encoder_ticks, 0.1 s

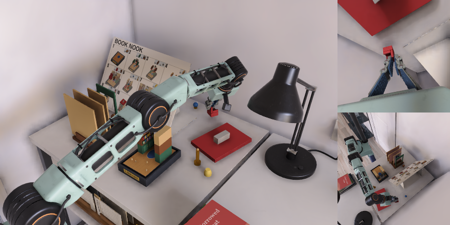R joints -5 65 -2 32 35 71 101, 774 211 78, 19 54 -82, -96 26 -5, 7. Torso joints 184. Base. Camera -19 -599 817, 48 67 -57, 80 -60 -3
1986,2793,2027,2407,2450,2854,3198,7,184,0,0,2048

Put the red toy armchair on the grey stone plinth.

1986,2757,2016,2400,2399,2953,3096,0,184,0,0,2048
